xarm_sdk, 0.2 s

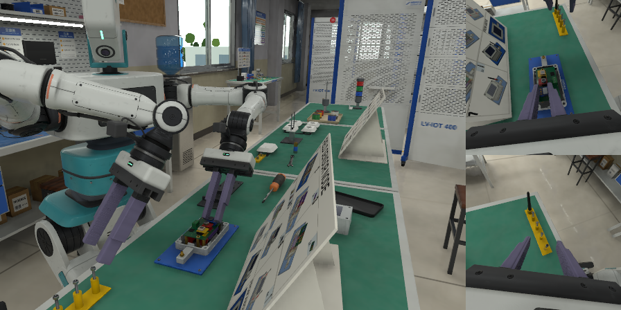R 466 -327 102, -15 -56 -81, -97 26 0, 64. L 490 -47 55, 17 -65 -74, -97 -25 0, 21. Base. Camera 959 -607 427, -57 77 -29, 81 59 1
right.set_servo_cartesian([466.1, -326.7, 102.1, 179.8, -35.7, -104.8])
right.set_gripper_position(424)
left.set_servo_cartesian([490.2, -47.2, 55.0, -179.8, -42.3, -75.8])
left.set_gripper_position(139)
base.move(0.0, 0.0, 0.0)

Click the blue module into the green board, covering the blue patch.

right.set_servo_cartesian([466.2, -326.7, 102.3, 179.8, -35.7, -104.8])
left.set_servo_cartesian([490.3, -46.9, 55.1, -179.7, -42.2, -75.9])
left.set_gripper_position(239)
base.move(0.0, 0.1, 0.0)
